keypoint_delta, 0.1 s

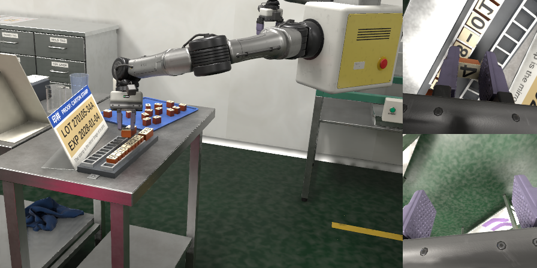R 318 272 2099, 0 100 0, 86 0 51, 94. L -205 473 1321, 4 90 -44, -100 0 -9, 26. Base. Camera 572, 2 35 94, 100 -5 0

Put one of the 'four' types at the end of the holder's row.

R500500500 L497500435482500510473500492 B500500500
